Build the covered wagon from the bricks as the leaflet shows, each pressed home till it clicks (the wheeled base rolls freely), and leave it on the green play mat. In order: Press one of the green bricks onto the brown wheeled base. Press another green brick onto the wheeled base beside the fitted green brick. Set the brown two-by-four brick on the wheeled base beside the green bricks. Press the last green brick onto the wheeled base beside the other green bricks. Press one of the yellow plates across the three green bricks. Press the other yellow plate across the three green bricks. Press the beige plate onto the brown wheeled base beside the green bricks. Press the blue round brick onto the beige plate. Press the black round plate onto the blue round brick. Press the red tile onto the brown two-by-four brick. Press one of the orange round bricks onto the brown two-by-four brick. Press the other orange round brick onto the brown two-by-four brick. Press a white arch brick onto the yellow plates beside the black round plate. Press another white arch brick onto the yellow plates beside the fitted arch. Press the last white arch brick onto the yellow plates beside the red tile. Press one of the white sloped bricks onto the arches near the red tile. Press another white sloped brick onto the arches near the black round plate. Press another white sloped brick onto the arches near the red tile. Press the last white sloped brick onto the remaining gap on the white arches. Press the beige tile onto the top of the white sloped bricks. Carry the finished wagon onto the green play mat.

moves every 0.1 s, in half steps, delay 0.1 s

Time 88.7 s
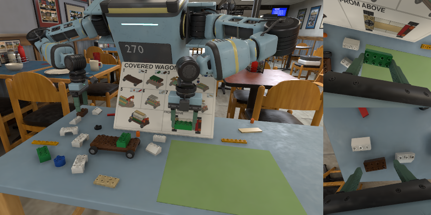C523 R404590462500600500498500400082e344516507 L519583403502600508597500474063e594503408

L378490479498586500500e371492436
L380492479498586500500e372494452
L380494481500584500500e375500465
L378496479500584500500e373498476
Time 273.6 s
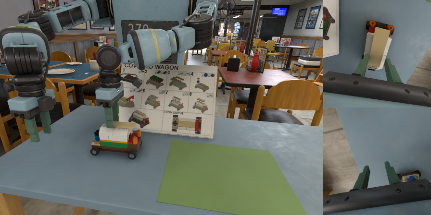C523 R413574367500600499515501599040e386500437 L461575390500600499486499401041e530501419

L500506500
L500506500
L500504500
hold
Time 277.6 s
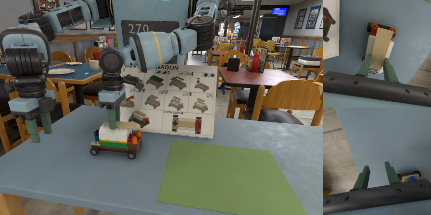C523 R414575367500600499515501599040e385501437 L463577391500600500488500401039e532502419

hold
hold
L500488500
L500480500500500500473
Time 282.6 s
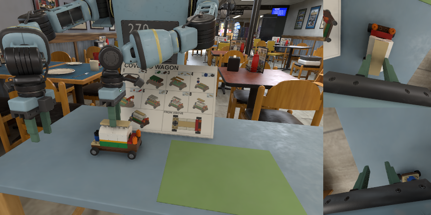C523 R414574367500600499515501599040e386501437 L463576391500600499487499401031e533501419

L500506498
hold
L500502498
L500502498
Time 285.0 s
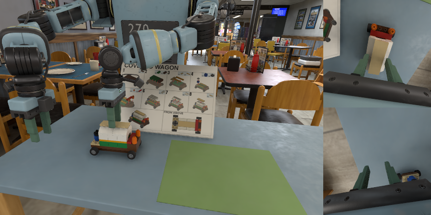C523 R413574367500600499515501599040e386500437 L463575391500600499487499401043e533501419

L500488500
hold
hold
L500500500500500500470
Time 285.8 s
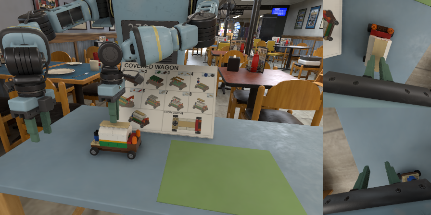C523 R414574367500600499515501599040e386501437 L463573391500600499487499401013e533499418

L500508500
L500516500
L500518500
L500518500
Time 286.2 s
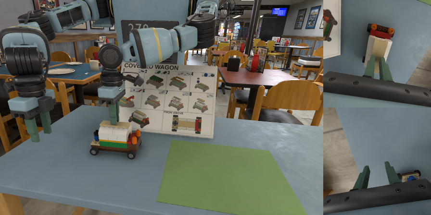C523 R414574367500600499515501599040e386501437 L462575391500600499487499401013e533501418

L502522500
L502532500
L504540499
L506546499
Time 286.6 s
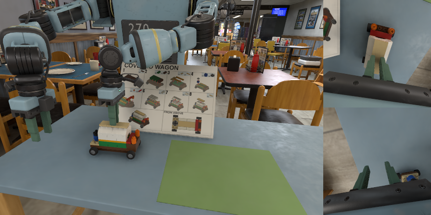C523 R414574368499600499515501599040e386500437 L462576391499600499487499401013e532501419

L506544501
hold
hold
hold
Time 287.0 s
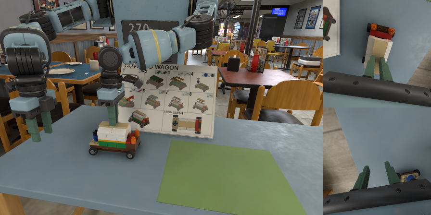C523 R414575368499600499515501599040e386501437 L462576391499600499487499401013e531501419

hold
L504520499
L500498500502500498540
L498494500500500500540
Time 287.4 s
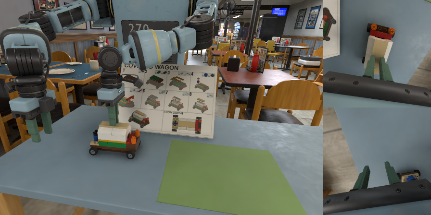C523 R414575368500600499515501599040e386501437 L462576391500600500487500401013e531501419

L498492500498500500540
L500494502498500500540
L500498502500500500540
L500502500500500500540
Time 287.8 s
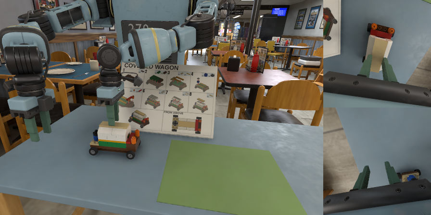C523 R414574367499600499515501599040e385500437 L462574391500600499487499401034e532500418

L500502500500500500540
L500502500500500500527
L500502500
hold
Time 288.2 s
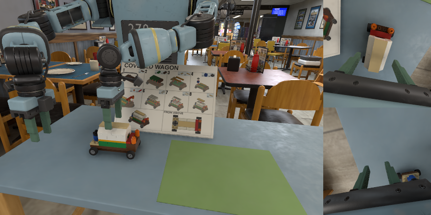C523 R414574367500600499515501599040e386500437 L462574391500600499487499401082e532500418

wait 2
L500506502
L500528502502500500500
L500552500
L500562500
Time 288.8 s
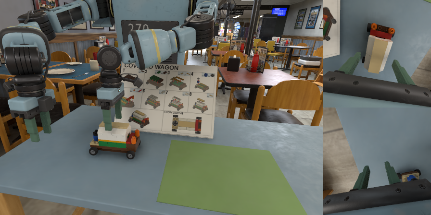C523 R414574367499600499515501599040e386500437 L462577391500600499487499401082e531501419

L500562500
L500552500
L500538500
L500526500
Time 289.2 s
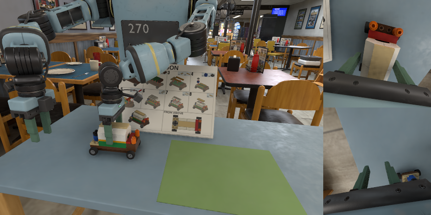C523 R414574367500600499515501599040e386500437 L462589391500600500487500401082e527508423

L500516500
L500508500
hold
hold
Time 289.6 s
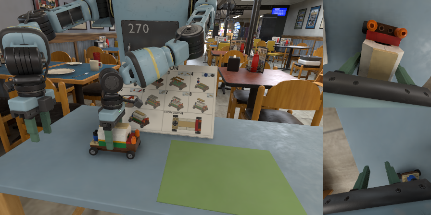C523 R414574367500600499515501599040e386500437 L461593391500600500487500401082e526509424

L502500500500500500469
hold
hold
hold
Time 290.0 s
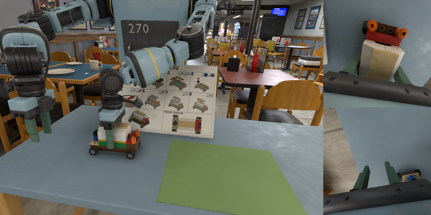C523 R414574367500600499515501599040e386500437 L462593391500600500487500401064e526509424

hold
hold
hold
hold
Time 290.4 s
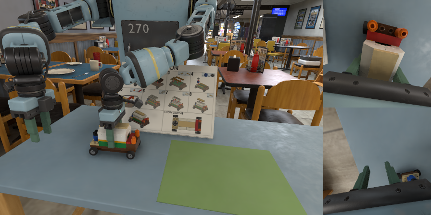C523 R414574367500600499515501599040e386501437 L462593391500600500487500401063e526509424

L498486500
L504474499
L535476489
L569486478
L602494468
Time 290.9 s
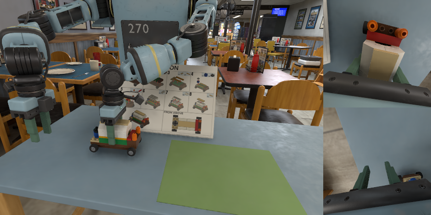C523 R413574367500600499515501599040e386501437 L466589390500600499487499401063e534507421

L621496462
L629498461
L631498462
L629498463
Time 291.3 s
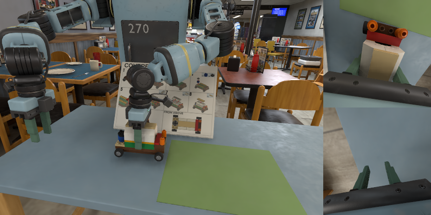C523 R414574367500600499515501599040e386501437 L489588383500600499487499401063e552506418

L631500460
L631500460
L629502461
L617502465
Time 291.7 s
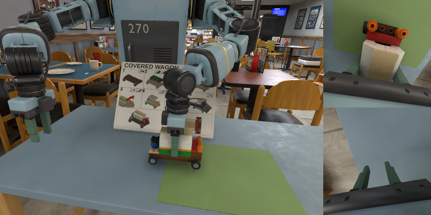C523 R414574367500600499515501599040e386501437 L520589373500600500487500401063e575503421

L602504470
L577502477
L552504484
L527510493
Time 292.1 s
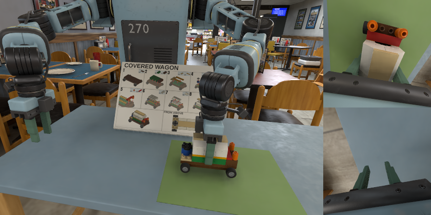C523 R414574367500600499515501599040e386501437 L538589367500600500487500401063e581502423

L510516498
L500516500
L498510498
hold
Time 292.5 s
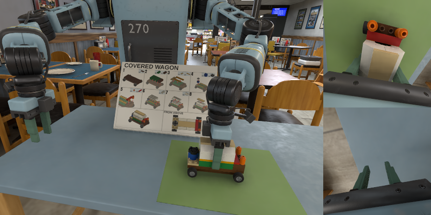C523 R414574367500600499515501599040e386501437 L542592366500600500487500401063e581504424

hold
L500502500
hold
hold
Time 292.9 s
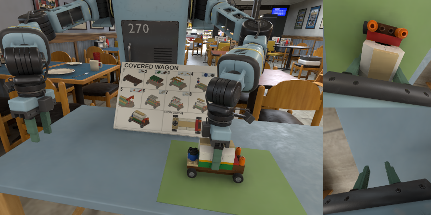C523 R414574367500600499515501599040e386501437 L542592366500600500487500401063e581504424

hold
hold
hold
L500504500500500500519
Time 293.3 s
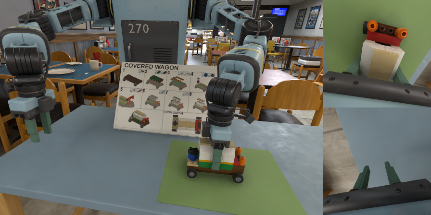C523 R414574367500600499515501599040e386501437 L542592366500600500487500401063e581504424

hold
hold
hold
L500498500
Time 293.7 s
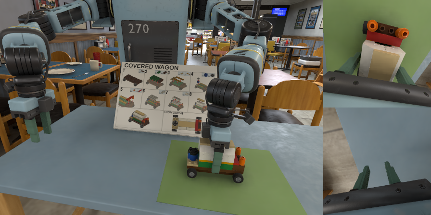C523 R414574367500600499515501599040e386501437 L542593366500600500487500401082e581504424

L500488500
L500476500
L500466500
L500462500
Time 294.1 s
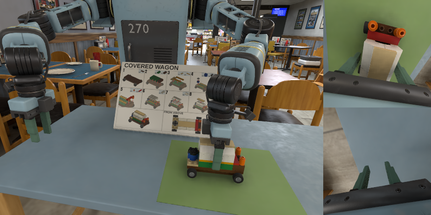C523 R414574367500600499515501599040e386501437 L542589366500600500487500401082e583502424

L502456502
L500452500
L500450500
L500448502
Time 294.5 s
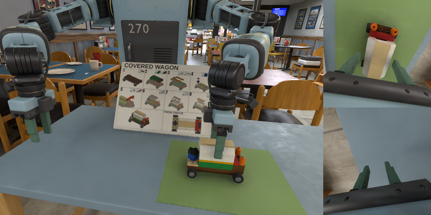C523 R414574367500600499515501599040e386501437 L542579366500600500487500401082e586497424

L507440513
L511432526
L519422545
L526412560
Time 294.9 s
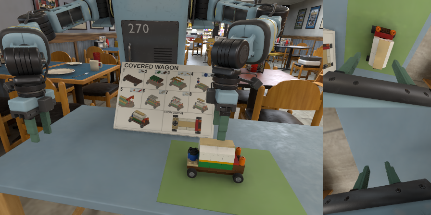C523 R414574367500600499515501599040e386501437 L543566370500600500487500401082e592492425

L529416566e567452542
L527432566
L521462557
L517488544
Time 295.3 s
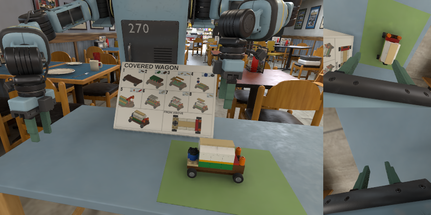C523 R414574367500600499515501599040e386500437 L550550385500600499487499401082e608482435

L511500524
hold
L500500502
hold
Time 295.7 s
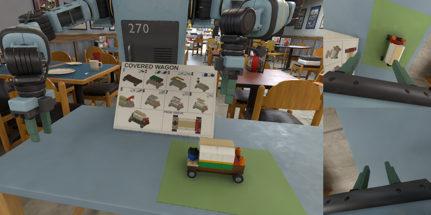C523 R414574367500600499515501599040e386501437 L551550388500600500487500401082e610482437

hold
hold
hold
hold
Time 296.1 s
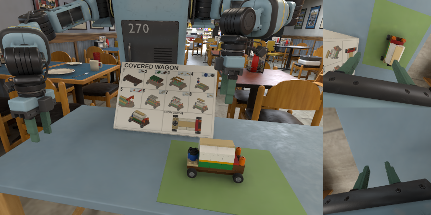C523 R414574367500600499515501599040e386500437 L551549388500600500487500401082e610482437

hold
hold
hold
hold
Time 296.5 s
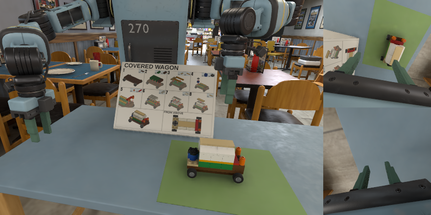C523 R414574367500600499515501599040e386500437 L551549388500600500487500401082e610482437

done
